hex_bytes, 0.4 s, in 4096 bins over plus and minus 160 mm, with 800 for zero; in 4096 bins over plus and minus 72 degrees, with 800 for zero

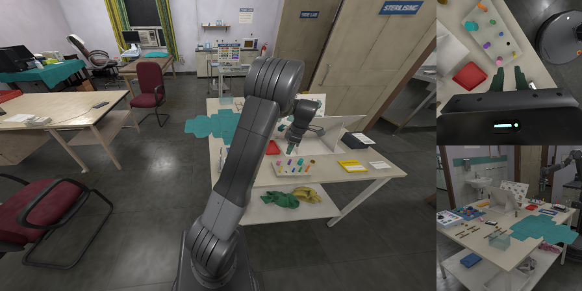R 360 497 550, -1 100 1, -47 0 -88, 22. Base. Head -4 40. Camera 674, 0 64 76, 100 0 0

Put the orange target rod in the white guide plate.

C725E88417FD800940CDD800800800800800
